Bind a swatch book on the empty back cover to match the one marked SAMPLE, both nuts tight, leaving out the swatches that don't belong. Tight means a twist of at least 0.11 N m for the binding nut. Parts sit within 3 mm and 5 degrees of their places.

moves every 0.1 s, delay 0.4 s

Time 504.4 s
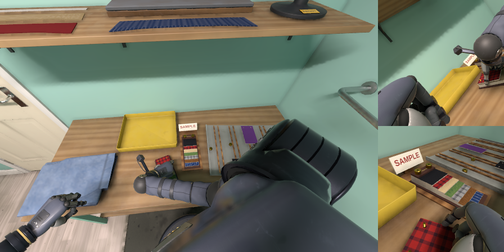C552 R461689329479585549592500540051t516503624i515592625m507545562r490543556l478542551e522630277 L396649274522587544460550423000t521456580i518452625m506456575r490460566l478462560e400606164 E458552

Rt500497500i500503500
Rt500496500i500504500
Rt500491500i500508500m500499505r500498504l501499504
Rm500498507r500499504l500499503
Rm500499508r500498507l501498506
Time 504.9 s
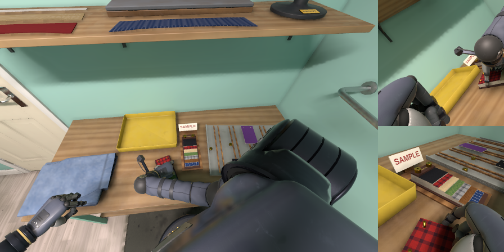C552 R461690329479585549592500540055t516500624i515594625m507545562r490543556l478542551e522630277 L396649274522587544460550423000t521456580i518452625m506456575r490460566l478462560e400606164 E458552

Rm500500506l500500503
R500498500m500500504r500499505l500500503
R500491500t499500500m500500503r500500502l500500502
R503483500t499504500i500497500r500500502l501499503
R515476500500502500500t500508502i500494502l501499502
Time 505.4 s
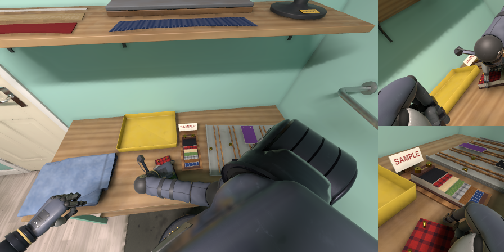C552 R461690329479585549592500540067t516491624i515602625m507543570r490541562l478540556e522630277 L396649274522587544460550423000t521456580i518452625m506456575r490460566l478462560e400606164 E458552

R530474500500503500500t500503500i500499500
R543479500500505500500t500507502i500496501m500500499r500500499
R552486501500506500500t500498499i500503499m499500500r500500501e544499497
R556489501501506500500t500506501i500495501m500500499r500500499l500500499e547497497
R556490500501506500500t500514501i500486502m500500497r500500497l500500497e547494495
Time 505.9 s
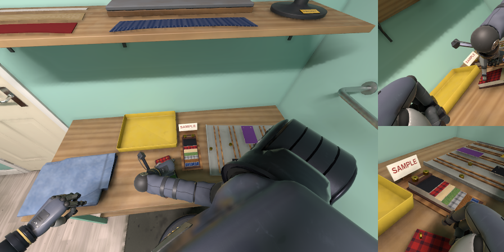C552 R465682329480585549593500538059t515496625i515596627m507543574r490540566l479539559e526631276 L396649274522587544460550423000t521456580i518452625m506456575r490460566l478462560e400606164 E458552

R556491500500507500500t501525501i501477501l501500497e542493485
R555492500500507500500i501483500m500500497r500500497l501501497e538491476
R556495500500506499500t500487498i500518497m500500503r500500503l500500503e534489468
R556497500501506499500t499492498i499512498r500500502l500500503e531486465
R557501500501506499500t499486498i499517497r500500502l500499502e529484468
